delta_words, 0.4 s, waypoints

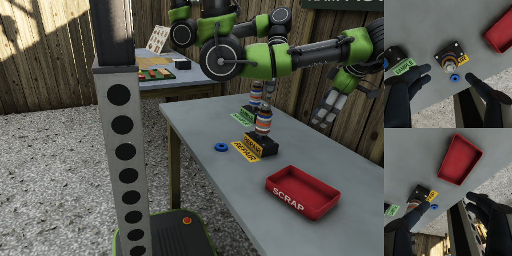R 361 283 638, -34 94 7, -37 -7 -93, 69, tips 0 -44 146, 12 42 147, -12 42 147. L 284 282 857, 0 100 0, -29 0 -96, 65, tips 0 42 146, 12 -40 147, -12 -40 147. Base. Camera 520, 1 45 89, 100 -2 0

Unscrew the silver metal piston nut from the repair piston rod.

R right 1 open 1t500500500i500500500m500500500 L left 6 down 45 near 6 close 13t500491500i500507500m500507500 B500500500
